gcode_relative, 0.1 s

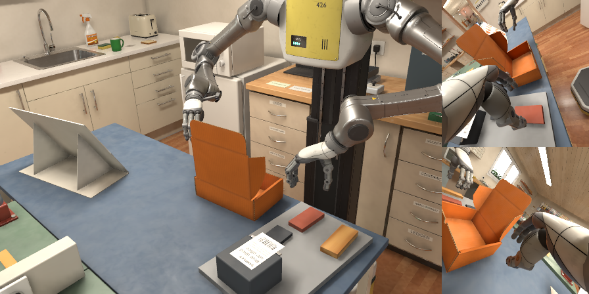R 518 -207 1004, 37 29 -88, 69 55 47, 43, tips 14 22 135, 25 81 135, 6 80 136, -11 81 132. L 494 243 978, 0 -1 -100, -33 94 -1, 74, tips 11 -5 134, 25 -95 136, 7 -96 136, -11 -97 131. Base. Camera 1350 741 1592, -63 -63 -45, -68 73 -6

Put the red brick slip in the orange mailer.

T1 G91 G1 X0.0 Y0.0 Z0.0 A0.0 B0.0 C0.0 S42.7
T2 G91 G1 X2.4 Y0.2 Z0.2 A-0.4 B0.3 C-3.7 S74.3
